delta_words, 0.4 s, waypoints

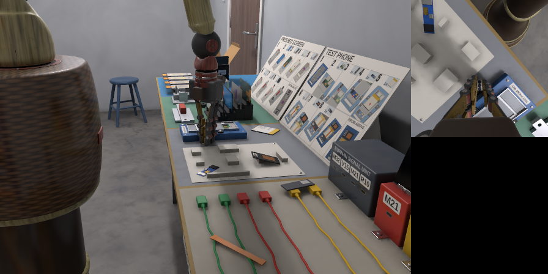R 2 396 1060, 0 100 0, -85 0 53, 12. Camera 1217, 0 35 94, 100 0 0

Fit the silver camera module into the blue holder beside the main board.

R right 1 up 47 away 4 ccw 13 close 4
